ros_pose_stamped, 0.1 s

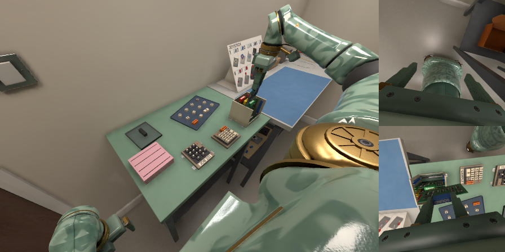R 327 -639 1073, 1 1 -100, -10 100 1, 39. L 341 72 781, 0 0 -100, 0 -100 0, 110. Base. Head -44 44. Camera 133 -57 1357, 52 -50 -70, -69 -72 0
right_pose: {position: {x: 0.3275, y: -0.6393, z: 1.0733}, orientation: {x: -0.049, y: 0.999, z: 0.004, w: 0.004}}
right_gripper: {position: 0.0389}
left_pose: {position: {x: 0.3406, y: 0.0722, z: 0.7814}, orientation: {x: 1.000, y: 0.000, z: 0.000, w: 0.000}}
left_gripper: {position: 0.1100}
base: {forward: 0.0000, left: 0.0000, turn_left: 0.000}
head: {pan: -0.767, tilt: 0.769}

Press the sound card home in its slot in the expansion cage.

right_pose: {position: {x: 0.3158, y: -0.6766, z: 1.0678}, orientation: {x: 0.012, y: 1.000, z: 0.001, w: 0.001}}
right_gripper: {position: 0.0290}
left_pose: {position: {x: 0.3409, y: 0.0725, z: 0.7812}, orientation: {x: 1.000, y: 0.000, z: 0.000, w: 0.000}}
base: {forward: -0.0001, left: 0.0001, turn_left: 0.000}
head: {pan: -0.765, tilt: 0.769}
